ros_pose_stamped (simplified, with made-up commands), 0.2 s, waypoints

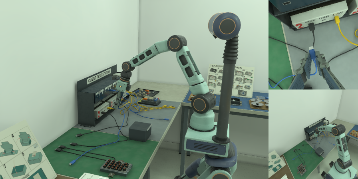R 592 -103 947, 28 0 -96, 1 -100 0, 15. Base. Camera -61 1463 1536, 31 -91 -27, -94 -33 2
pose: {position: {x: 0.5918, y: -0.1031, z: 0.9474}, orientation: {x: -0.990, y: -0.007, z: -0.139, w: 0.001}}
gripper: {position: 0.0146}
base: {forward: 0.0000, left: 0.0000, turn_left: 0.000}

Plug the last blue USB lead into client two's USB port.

pose: {position: {x: 0.6136, y: -0.1289, z: 0.9295}, orientation: {x: -0.990, y: -0.007, z: -0.141, w: 0.000}}
gripper: {position: 0.0000}
base: {forward: -0.0001, left: 0.0002, turn_left: 0.000}
